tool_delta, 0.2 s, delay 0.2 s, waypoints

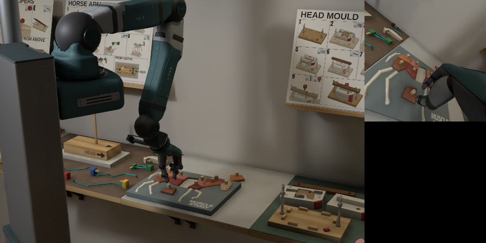R -51 742 1680, 0 100 0, 67 0 74, 10, tips 15 29 124, 15 64 125, 6 43 74. Camera 820, -1 31 95, 100 2 0

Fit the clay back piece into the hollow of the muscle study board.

R499500504500500500499t500500500i500500500m500500500
